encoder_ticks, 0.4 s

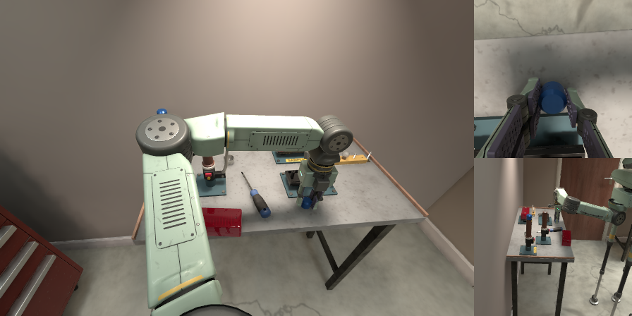R joints -10 105 89 112 76 86 -86, 542 -332 852, 0 0 -100, 25 97 0, 30. Torso joints 605. Base. Camera 238 -23 1344, 74 -20 -65, -27 -96 0
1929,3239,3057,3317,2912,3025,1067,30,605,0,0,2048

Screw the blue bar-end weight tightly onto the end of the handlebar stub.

1874,3292,3000,3304,2842,3060,977,26,605,0,0,2048
